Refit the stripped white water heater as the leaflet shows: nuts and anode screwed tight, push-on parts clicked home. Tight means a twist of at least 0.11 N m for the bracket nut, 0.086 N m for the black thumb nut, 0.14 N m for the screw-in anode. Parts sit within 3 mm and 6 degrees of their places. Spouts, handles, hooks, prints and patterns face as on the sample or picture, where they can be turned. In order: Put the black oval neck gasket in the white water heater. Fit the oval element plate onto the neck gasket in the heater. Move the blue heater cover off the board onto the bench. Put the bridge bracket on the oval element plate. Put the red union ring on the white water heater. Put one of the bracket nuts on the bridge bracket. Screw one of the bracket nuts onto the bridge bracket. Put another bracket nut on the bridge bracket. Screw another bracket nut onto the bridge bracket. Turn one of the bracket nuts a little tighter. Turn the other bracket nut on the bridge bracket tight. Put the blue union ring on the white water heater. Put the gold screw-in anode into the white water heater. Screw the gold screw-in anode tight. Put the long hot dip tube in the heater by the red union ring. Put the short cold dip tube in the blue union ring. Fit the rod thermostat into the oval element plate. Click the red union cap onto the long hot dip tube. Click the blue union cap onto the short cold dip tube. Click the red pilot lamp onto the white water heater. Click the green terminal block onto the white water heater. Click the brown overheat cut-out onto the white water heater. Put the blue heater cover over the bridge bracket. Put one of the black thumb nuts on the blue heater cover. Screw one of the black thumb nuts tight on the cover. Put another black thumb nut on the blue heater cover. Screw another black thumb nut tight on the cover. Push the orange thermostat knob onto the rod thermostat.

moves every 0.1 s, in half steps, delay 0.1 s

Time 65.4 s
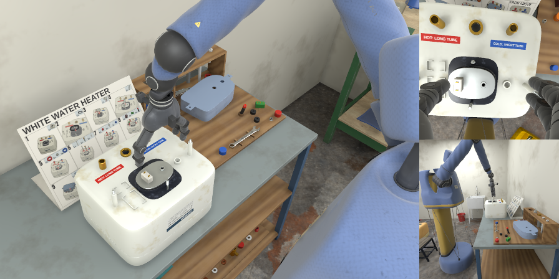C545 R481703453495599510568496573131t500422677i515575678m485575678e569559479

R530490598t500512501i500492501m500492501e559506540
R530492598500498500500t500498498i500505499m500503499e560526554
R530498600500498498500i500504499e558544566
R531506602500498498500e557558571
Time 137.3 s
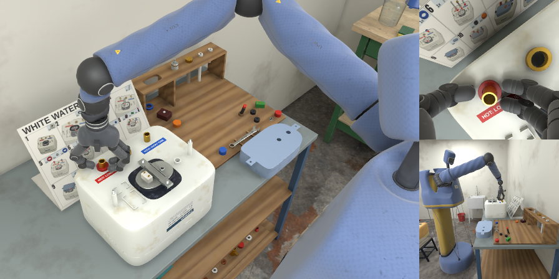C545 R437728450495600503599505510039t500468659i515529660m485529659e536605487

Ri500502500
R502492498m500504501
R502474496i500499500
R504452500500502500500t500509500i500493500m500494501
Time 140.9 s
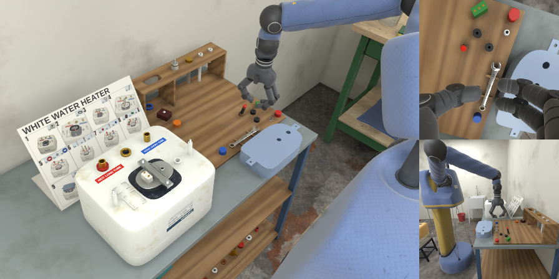C545 R565742548498600500585502447021t500477658i515521660m485520660e665619523

R571556552502512498500
R569554552500512500500e546556495
R565550548500510500500e546566495
R557546538502508500500e534556496
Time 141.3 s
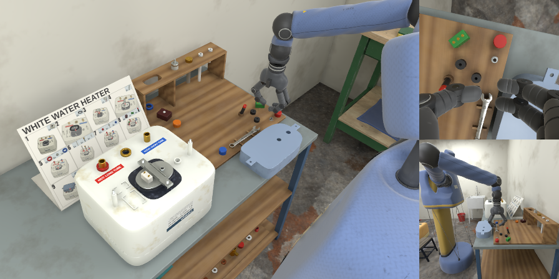C545 R580754561499600500580501439021t500477658i515521660m485520660e674628522

R533538522e512530499
R512526507502502500500
R502512500
hold
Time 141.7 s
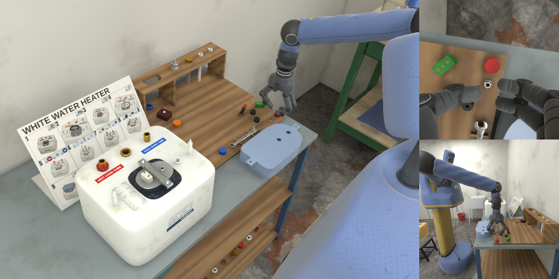C545 R589764567499600500577501436021t500477658i515521660m485520660e679636522

hold
R498510498500498500500
R494526498e490522507
R494532498500498500500e494538506
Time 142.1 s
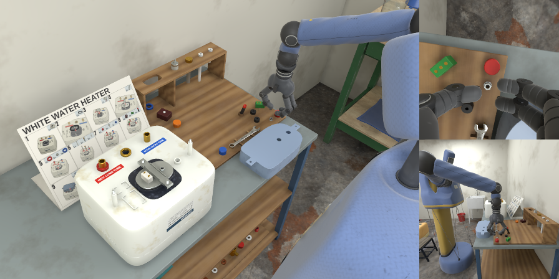C545 R589765567499600500577501437021t500477658i515521660m485520660e678636522

R496530496
R500526496502498500500
R500520496
R500510496
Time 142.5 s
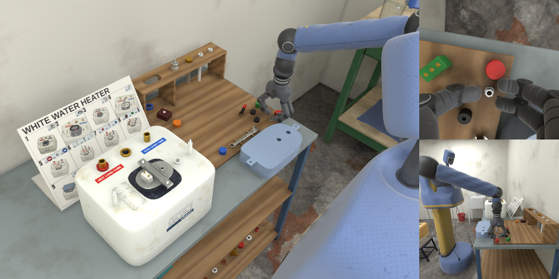C545 R588773567499600500578501438021t500477658i515521660m485520660e677642523

hold
hold
R500496498t500504500i500496500m500496500
Rt500505500i500495500m500495500
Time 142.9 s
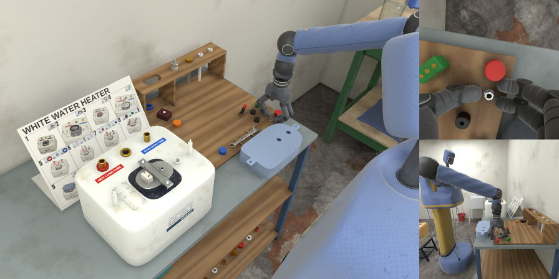C545 R588774567499600501578501438020t500478658i515521660m485520660e677642523

Rm500495500
Rt500504500i500495500m500495500
Rt500503500i500495500m500495500
Rt500503500i500495500m500495500
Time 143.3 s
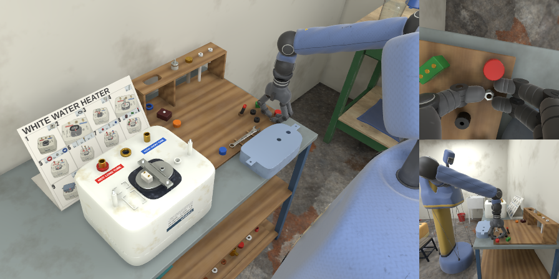C545 R588775567499600501578501438008t500484659i515514660m485513660e677642523

Rt500504500i500495500m500495500
Rt500499499i500495500m500500499
Rt500499499i500495500
Rt500503498i500500499m500497498
